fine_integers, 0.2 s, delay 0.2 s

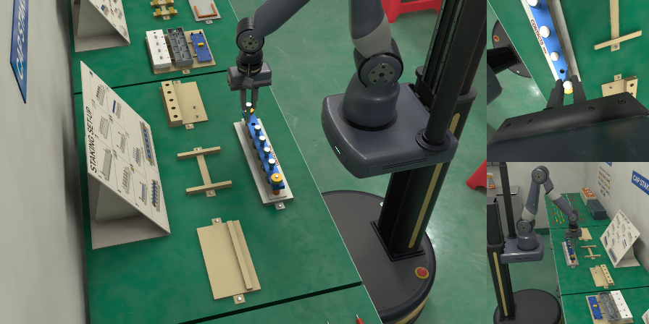R 382 -85 936, 1 0 -100, 100 -1 1, 18. Base. Camera 698 1082 1925, -18 -68 -71, -97 25 0
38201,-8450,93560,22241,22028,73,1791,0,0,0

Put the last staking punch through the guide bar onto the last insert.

36800,-8326,93156,22147,22126,65,0,0,1,5
